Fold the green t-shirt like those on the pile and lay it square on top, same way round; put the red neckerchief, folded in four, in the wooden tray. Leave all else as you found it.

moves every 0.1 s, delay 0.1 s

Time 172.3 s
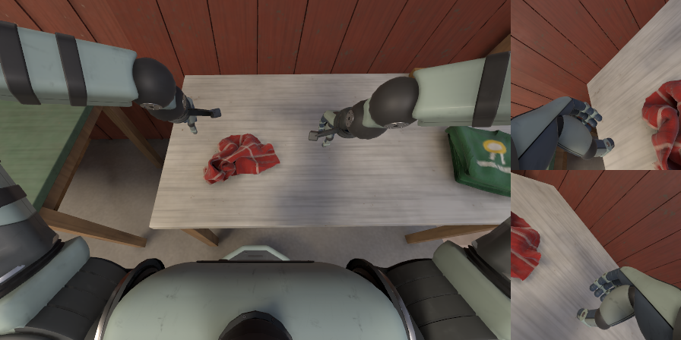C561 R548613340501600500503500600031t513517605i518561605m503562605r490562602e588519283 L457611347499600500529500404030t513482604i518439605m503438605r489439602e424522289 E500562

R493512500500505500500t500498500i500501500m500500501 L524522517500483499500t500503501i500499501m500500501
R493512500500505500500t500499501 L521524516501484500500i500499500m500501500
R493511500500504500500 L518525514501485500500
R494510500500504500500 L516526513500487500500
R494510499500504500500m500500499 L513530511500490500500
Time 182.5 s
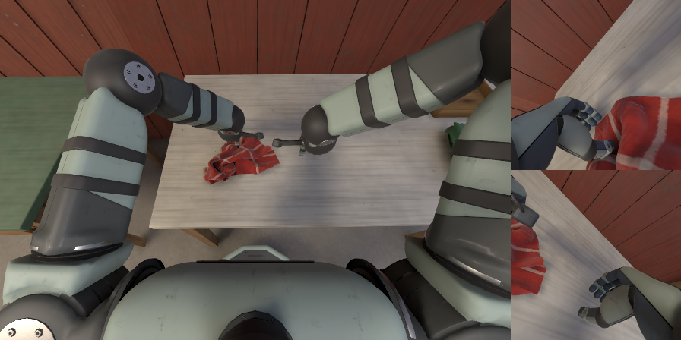C561 R537627341500600500527500596026t512520605i518559605m503559605r490559602e563524298 L480651365500600500520500402036t512485604i518436605m503436605r490436602e454549311 E500562

L500502499
L500502499
L499501499
L499501499
L500502499
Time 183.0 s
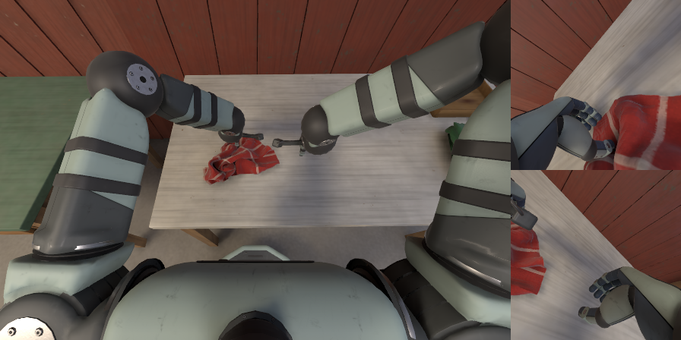C561 R537627341500600500527500596026t512520605i518559605m503559605r490559602e563524298 L480652365500600500520500402036t512485604i518436605m503436605r490436602e455550311 E500562

L500502499t500498500i500502500m500502500r500502500
L500502498t501493500i500504500r500506500
L500502497t501487498i500507499m500503499
L500502497t502481496i499510498m500505499r500505500
L500502497t502483496i499509498m500506499r500504500
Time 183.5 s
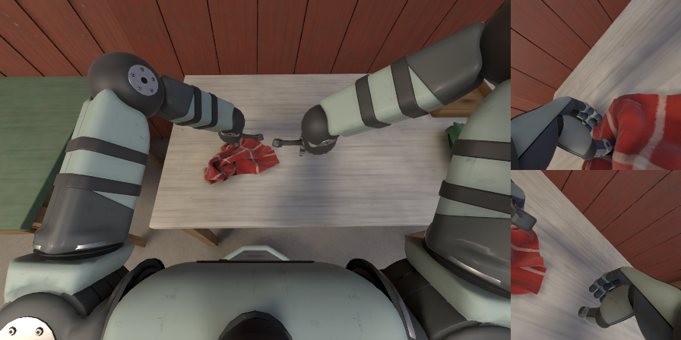C561 R537627341500600500527500596026t512520605i518559605m503559605r490559602e563524298 L480653365500600500520500402029t512481604i518440605m503438605r490440602e455550311 E500562

L500501497t501488497i500507499r500504500
L501501496i500505499m500504500r500504500
L501501495t500496499i500504499m500504500r500504500
L500501495t500497499i500504499m500504500r500504500
L500501496t500496499i500504499r500504500
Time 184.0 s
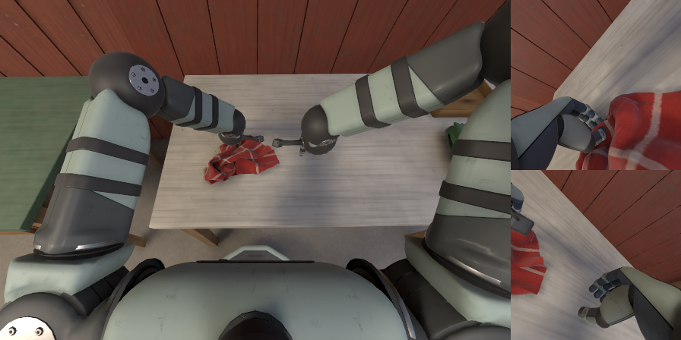C561 R537627341500600500527500596026t512520605i518559605m503559605r490559602e563524298 L481653363500600501520501402003t514464600i517450603m503446603r490446602e455550311 E500562

L500501497m500502500
L500501496t501496499i500504499m500502500r500502500
L500502496i500505499m500502500r500502500
L500502496t501495498m500502500
L501502495m500502500r500502500
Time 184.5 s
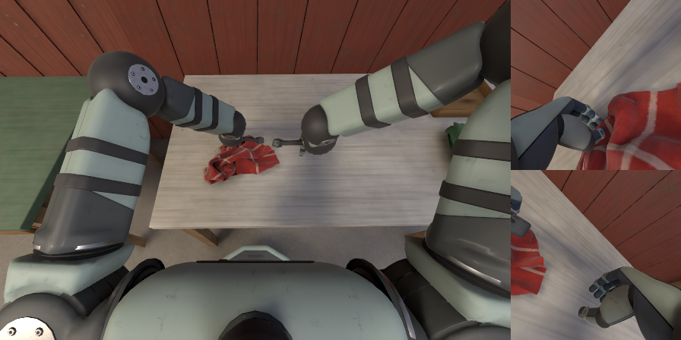C561 R537627341500600500527500596026t512520605i518559605m503559605r490559602e563524298 L481653362500600501520501402000t513463601i518451603m503449603r490450602e455550311 E500562

L501502495i500505499
Lt501494498m500502500
L500502497i499506499r500501500
L500502497m500502500
L500502497t501493498i499507498m500503500r500502500
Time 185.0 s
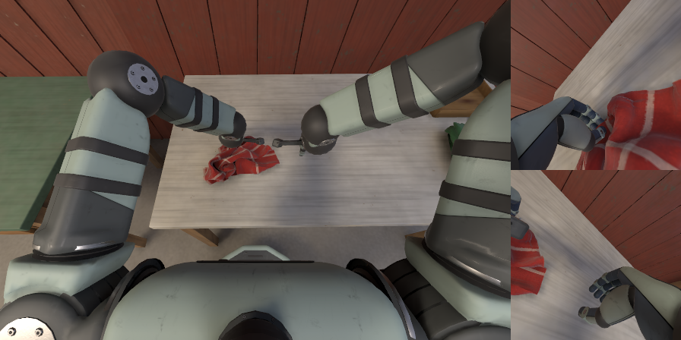C561 R537627341500600500527500596026t512520605i518559605m503559605r490559602e563524298 L481653362500600501520501402000t513463601i517451604m503451604r490452602e455550311 E500562

Lt501492497
Li500507498
Lt501491497m501503499r500501500
L500502498r500501500
Li500508497
L500502498m500503499r500502500
Lt501491496i500509497
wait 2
Lt501490496
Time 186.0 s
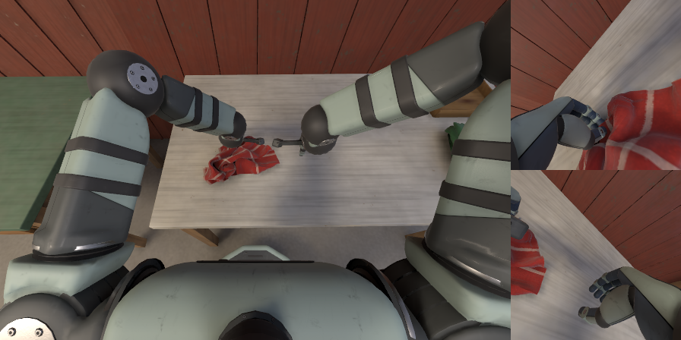C561 R537627341500600500527500596026t512520605i518559605m503559605r490559602e563524298 L481653361500600501520501402000t513463602i518452605m504453604r490456603e455549311 E500562

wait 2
Rt500497499i500502500m500503500r500503500 L500498498m500503499
R500500499500501500500t500495499i500505500m500505500r500505500 L500494499499501500500
R499500499t500495500 L500489500
L500487500499501500500i499509497
R498500498500501500500 L499487500499502500500
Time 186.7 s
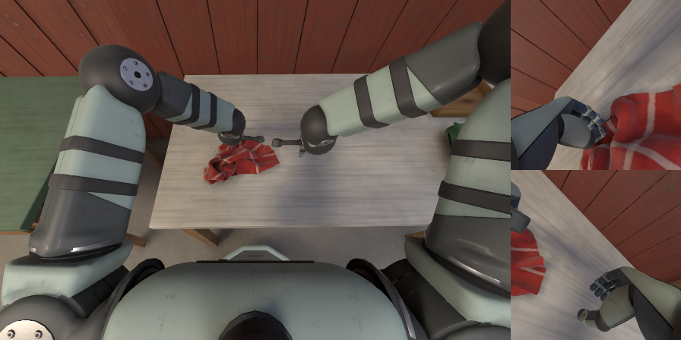C561 R537627341500600500528500596035t512516604i518563605m503563605r490564602e563524298 L481650361500600500519500402000t514463602i518452605m504453604r490456602e455547310 E500562

R498501499 L499487501r500501500
R497501499500503500500 L498488501500502500500m500503499
R496502499500505500500 L497489502500504500500
R494503500500506500500 L496489503500505500500
R491504500500507500500 L494489504500505499500t501489496
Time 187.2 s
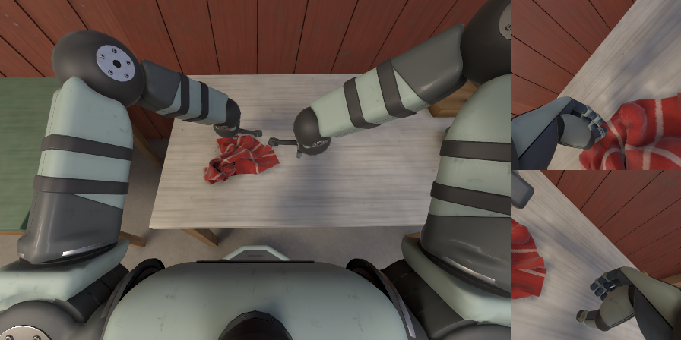C561 R535628341500600500533500594036t512515605i518564605m503564605r490564602e559524299 L480644362500600499514499401000t514463602i518452605m503453604r490457603e452542308 E500562

R489505500500508500500 L493491505500506500500
R487506500500509500500 L492491505500506500500
R486508501500509500500 L491491506500506500500t501489495i499510496m500504498
R485509501500509500500 L490492506500506500500r500501500
R486509501500508499500 L491492506500506500500
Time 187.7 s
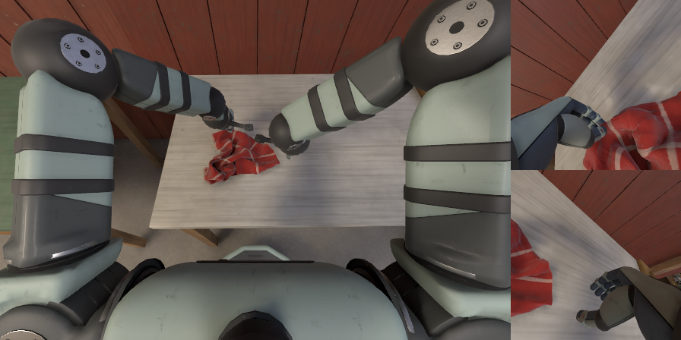C561 R529632342500600500548500588036t512515605i518564605m503564605r490564602e549528302 L476639366500600499503499400000t514463603i518452605m503453605r490457603e446539307 E500562

R486508501500508500500 L491493505500505500500
R487508500500508500500 L492494504500505500500
R489508500500508500500 L493495503500506500500
R491508501501508500500 L493495503500507500500
R491508500501508500500 L493495503501506500500
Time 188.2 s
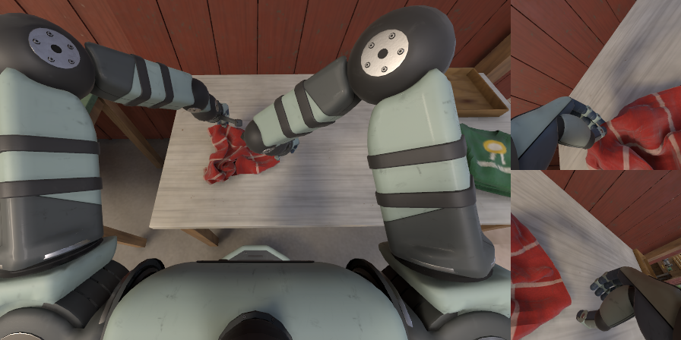C561 R522637342500600500561500579036t512515605i518564605m503564605r490564602e538534304 L472636368500600499492499400000t513463603i518452605m503453604r490457603e440537305 E500562

R491508500500507500500 L494496502501506500500
R492508500500507500500 L495497502500506500500
R493508500500506500500 L496497502500505500500
R494507499500505500500 L496497501500504500500
R495506499500505500500 L496497500500504500500
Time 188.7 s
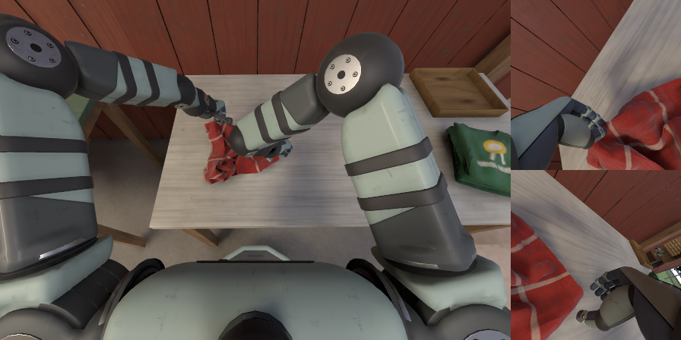C561 R517641343500600500571500571036t512515605i518564605m503564605r490564602e531541305 L468635370500600499481499402000t513463603i518452605m503453604r490457603e435537304 E500562

R496505499500504500500 L497498500500504500500
R498503500
R500501499500501500500
L501499499
R501499499
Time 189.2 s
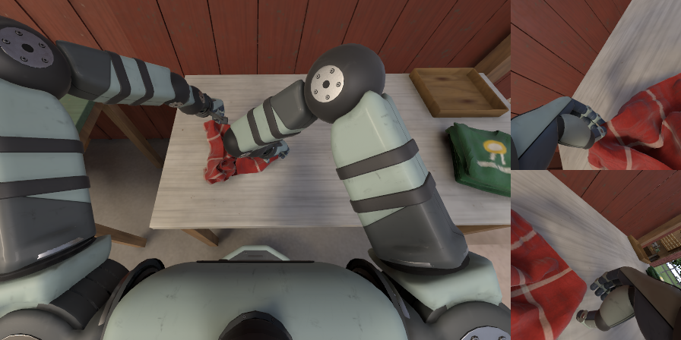C561 R516644343500600500575500567036t512515605i518564605m503564605r490564602e528544305 L467634371500600499477499403000t513463603i518452605m503453604r490457603e433537303 E500562

hold
hold
R502499499 L501499499
hold
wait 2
R499499503
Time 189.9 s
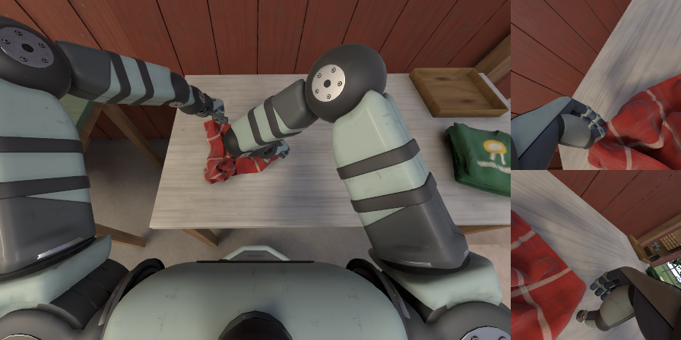C561 R516643343500600500574500567036t512515605i518564605m503564605r490564602e529544305 L467634371500600499477499403000t513463603i518452605m503453604r490457603e433537303 E500562

R497499507
R496500509
R496501509
R496501509
R496501508
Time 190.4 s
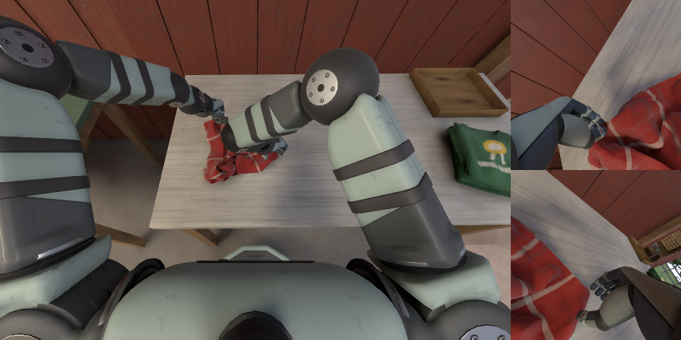C561 R514644347500600500575500567036t512515605i518564605m503564605r490564602e527545306 L467634371500600499477499403000t513463603i518452605m503453604r490457603e433537303 E500562

R497502506
R499503503 L501499499
R500504501e502508504
R501506500e504510505
R501509499501500500500e503512505
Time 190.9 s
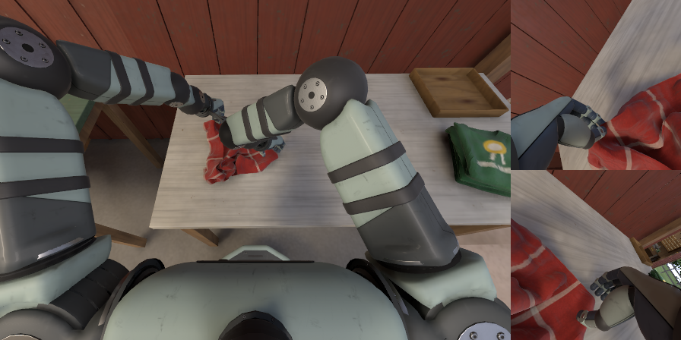C561 R512645350500600500574500567036t512515605i518564605m503564605r490564602e526548306 L467634371500600499477499403000t513463603i518452605m503453604r490457603e433537303 E500562

R501509499e502512505
R501509499
R501507499
R500504498
hold
